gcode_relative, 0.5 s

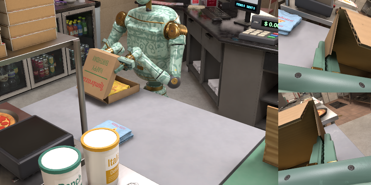R 477 -117 1062, 99 -12 -11, -13 -99 -8, 2. L 492 128 1052, 97 10 -23, 12 -99 7, 2. Base. Camera 1730 1556 1810, -64 -64 -43, -70 71 -1

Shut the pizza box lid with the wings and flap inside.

T1 G91 G1 X-9.5 Y3.8 Z-5.2 A2.7 B-2.1 C-4.8 S0.0
T2 G91 G1 X-9.5 Y-2.1 Z-4.4 A-2.8 B-2.3 C5.1 S0.4
